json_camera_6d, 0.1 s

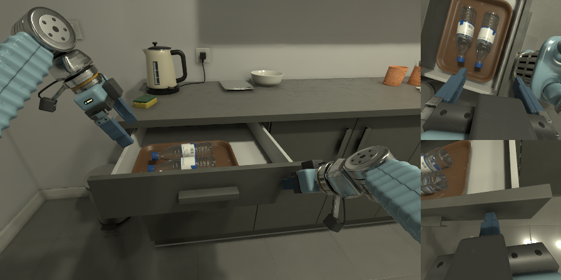R 210 121 527, -31 29 91, 95 2 32, 0. L -202 -28 474, 39 69 61, 22 57 -79, 94. Camera 421, 0 -87 -49
{"right": {"position": [0.210, 0.121, 0.527], "rotation": [-0.076, -0.958, 0.278, 0.947, 0.019, 0.322], "gripper": 0.000}, "left": {"position": [-0.202, -0.028, 0.474], "rotation": [0.893, -0.444, -0.068, 0.224, 0.572, -0.789], "gripper": 0.094}}

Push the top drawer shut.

{"right": {"position": [0.208, 0.107, 0.552], "rotation": [-0.067, -0.971, 0.231, 0.940, 0.017, 0.341], "gripper": 0.000}, "left": {"position": [-0.202, -0.027, 0.474], "rotation": [0.893, -0.444, -0.068, 0.224, 0.571, -0.790], "gripper": 0.094}}
